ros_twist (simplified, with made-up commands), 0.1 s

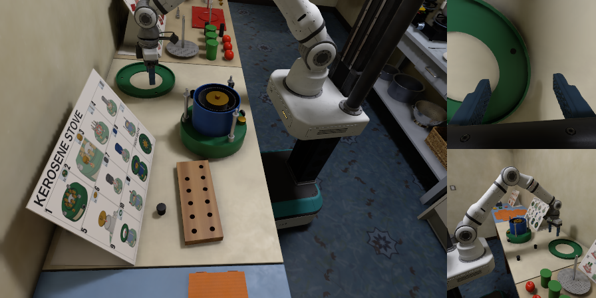R 654 -85 96, 0 0 -100, -6 100 0, 70. Base. Camera 683 846 722, -25 -63 -73, -96 23 13

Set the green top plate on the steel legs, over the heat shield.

twist: {linear: {x: 0.015, y: -0.034, z: -0.077}, angular: {x: 0.00, y: 0.00, z: 0.00}}
gripper: {position: 0.070}
cmd_vel: {linear: {x: 0.000, y: 0.000}, angular: {z: 0.00}}
